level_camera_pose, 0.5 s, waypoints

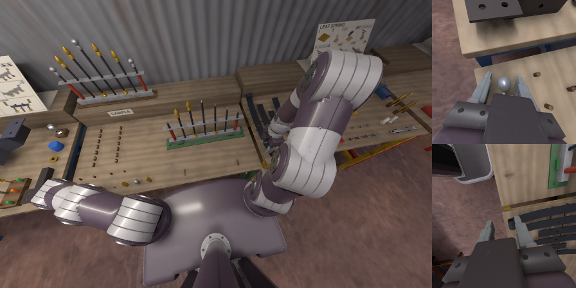R 249 631 338, 0 100 -1, -18 1 98, 46. L -819 874 159, -63 77 14, 22 0 98, 53. Base. Camera 907, 0 87 48, 100 0 0
R562658334500600499482501598046 L295719290437577514522500598053 B500500500

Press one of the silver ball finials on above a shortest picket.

R562658334499600499483501599046 L295719290437577514522500598000 B499500500
